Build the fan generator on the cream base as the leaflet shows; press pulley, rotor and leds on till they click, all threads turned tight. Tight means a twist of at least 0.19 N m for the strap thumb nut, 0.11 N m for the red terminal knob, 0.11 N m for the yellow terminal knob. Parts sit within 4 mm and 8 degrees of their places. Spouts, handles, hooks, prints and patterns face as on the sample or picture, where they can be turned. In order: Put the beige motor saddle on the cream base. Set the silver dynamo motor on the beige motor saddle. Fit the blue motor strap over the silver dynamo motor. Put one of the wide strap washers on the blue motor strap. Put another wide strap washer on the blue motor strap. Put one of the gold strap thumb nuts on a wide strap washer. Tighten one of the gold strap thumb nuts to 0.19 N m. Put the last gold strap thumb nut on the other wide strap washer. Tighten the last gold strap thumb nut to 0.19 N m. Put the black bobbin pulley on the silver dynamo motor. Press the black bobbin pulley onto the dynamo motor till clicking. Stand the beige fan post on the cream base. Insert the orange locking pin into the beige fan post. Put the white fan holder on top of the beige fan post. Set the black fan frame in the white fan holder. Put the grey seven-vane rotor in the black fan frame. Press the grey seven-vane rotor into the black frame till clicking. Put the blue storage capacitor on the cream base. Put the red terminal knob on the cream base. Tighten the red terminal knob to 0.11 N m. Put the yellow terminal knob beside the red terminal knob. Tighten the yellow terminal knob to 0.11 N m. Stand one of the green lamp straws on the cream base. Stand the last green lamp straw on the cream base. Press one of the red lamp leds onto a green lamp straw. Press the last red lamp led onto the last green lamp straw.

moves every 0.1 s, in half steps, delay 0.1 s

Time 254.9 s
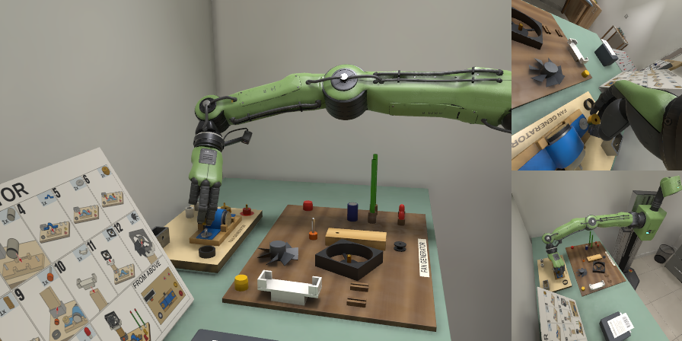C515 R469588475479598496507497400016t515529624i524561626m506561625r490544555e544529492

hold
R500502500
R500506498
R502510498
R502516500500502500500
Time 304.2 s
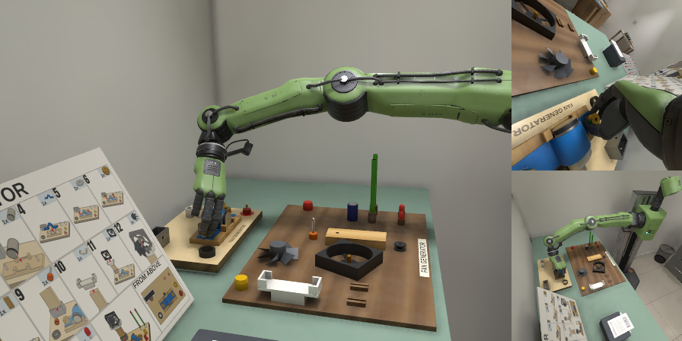C515 R469594475481598500500500400016t513531624i524563626m506561624r490540562e544530492

R494498499495562467500t505519494i497488496m499493497r500500497
R494498501492562469500t505515495i498489497m500495498
R496498501488564468500t505517495i498489496r500501497
R495498503484564468500t505515495
R497498504478562469500r500501498
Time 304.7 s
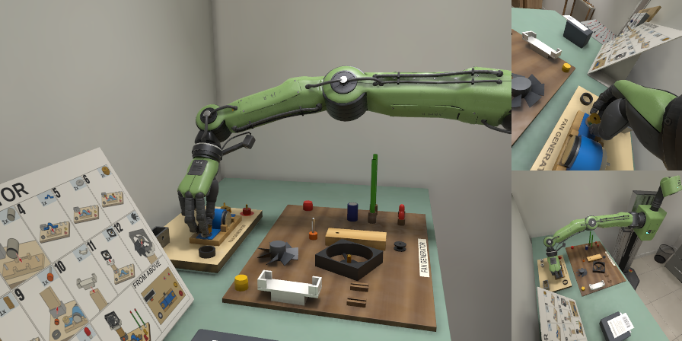C515 R469594476510599494446500416015t514531624i524562626m506560624r490541558e544531492

R497500506476558470500t505518494i498488496m499495498r500501499
R499500506473550474500t506521493i497487496m499494498r500501499
R499500504475542478500t506523492i497486495m499493497r500501499
R499500504478534483500t506516495i498489496m500497499r500501499
R500500502482524487500
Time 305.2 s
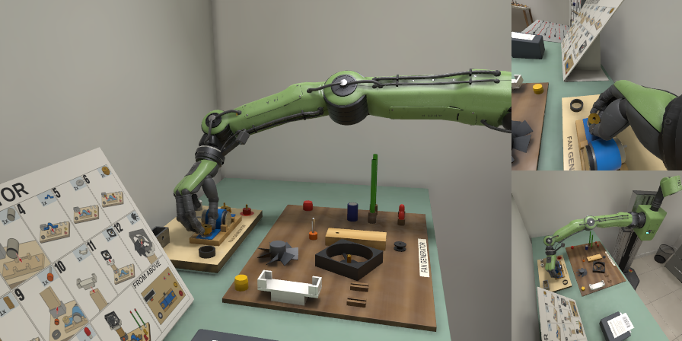C515 R468594476523591466416501445015t514531624i524562626m506559623r490543556e546534497

R500500500489514494500
Rt505517494
R501498496500500500500t505520493i497488496m500496499
Rt505522492i497486495m500495499
Rt504518494i498489496m500496499
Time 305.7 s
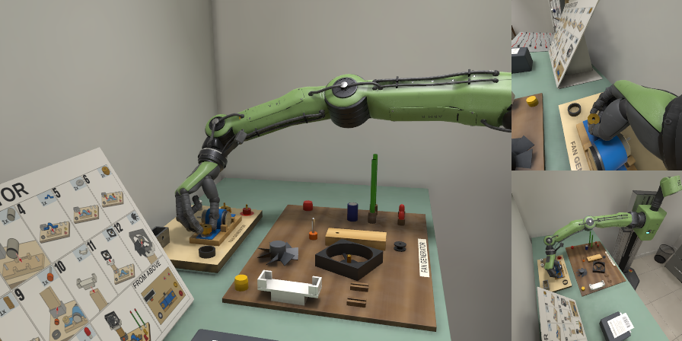C515 R468594476523589460413501450015t514531624i523562626m506559623r490543556e546535499

R500498498t502506499i500496499m500499500
R502498498t500499500i501501500m500501500
Rt500498500i500502500m500503500
R502498498502496502500t500497500i500503500m500504500
R503498496507492505500t501496500i500504500m500505500
R501498496511486508500t501495500i500506500m500507501r500498504
R501498496516476512500r500499505
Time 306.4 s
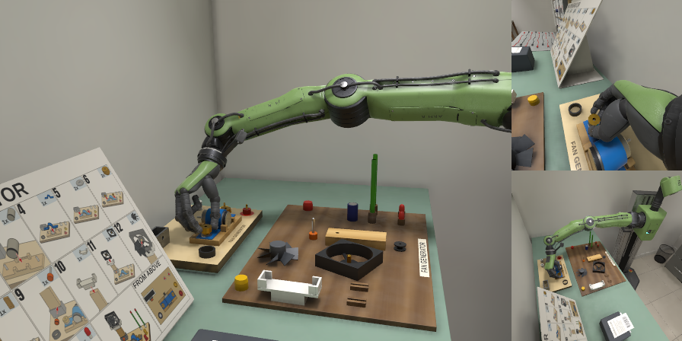C515 R469594476523590464415500447024t514526624i524566626m506564624r490543556e546534497

R503498494522468517500m500504501r500499505
R503498492525456524500r500499506
R505496493526444528500m500502501r500499505
R505498495524438532500r500499504
R505498495522434533500
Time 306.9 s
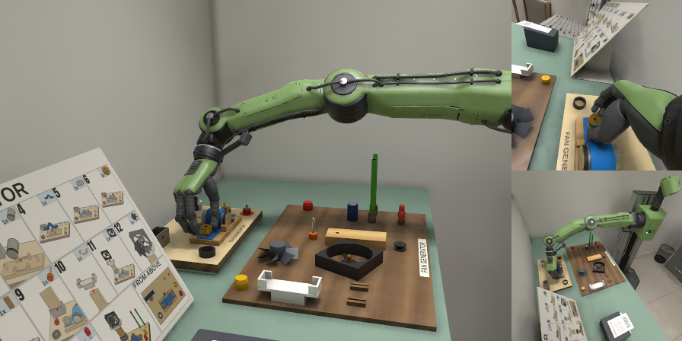C515 R469593475513599490441500420032t515523624i524570626m506570625r490540565e544531493

R506500497516434532500
R508498497511434534500
R508500499505434533500
R508500501503436535500
R508502503499440534500
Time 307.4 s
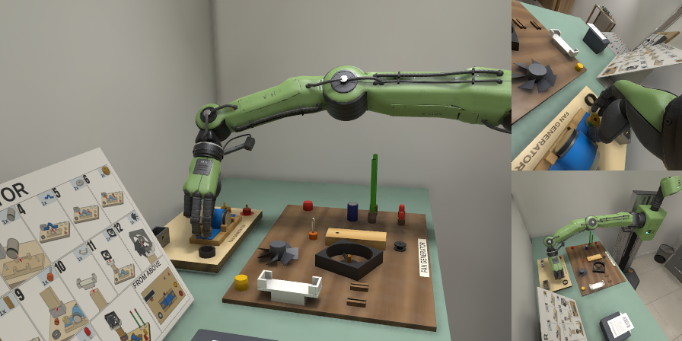C515 R469593475484599500495500400032t515523624i524570626m506571626r490540566e544530492

R506502503495446534500
R506502503494454531500
R504500503492464527500
R504500503493474519500
R504502503494482515500t500504500i500495500m500495500
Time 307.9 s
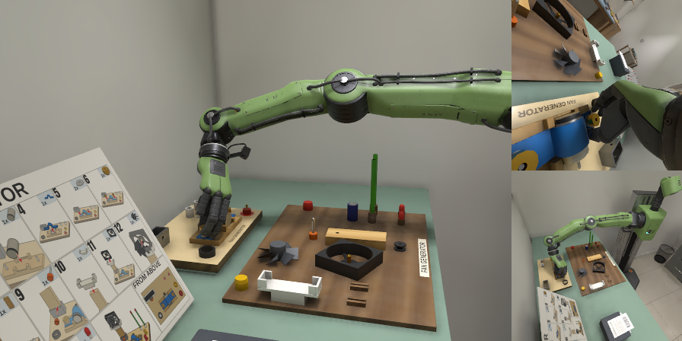C515 R469593475460590484536500407032t515523624i524570626m506571626r490540566e545532496

R502500500497490508500t500505500i500494500
Ri500494500m500494500
Rt500504501i499493500m500494500
R500500500502502498500t500503501i499494500m500494500
R500500500503508494500t500505500i500498500m500494500
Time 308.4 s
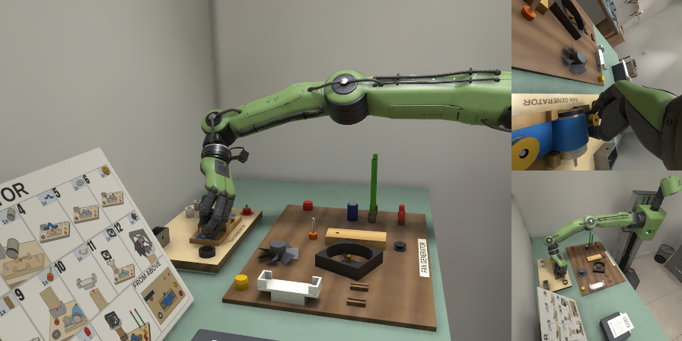C515 R470593475457588480542500409020t515528625i524563626m506563626r490540566e545533496

R498500500504514488500t500503499i500496499m500499499
R496500497506522483500t501512496i499492497m500495497r500500499
R496498497507530477500t503520494i498488496m500491496r500500497
R496498497506542471500t503519494
R494496497504550468500m500492497r500500497
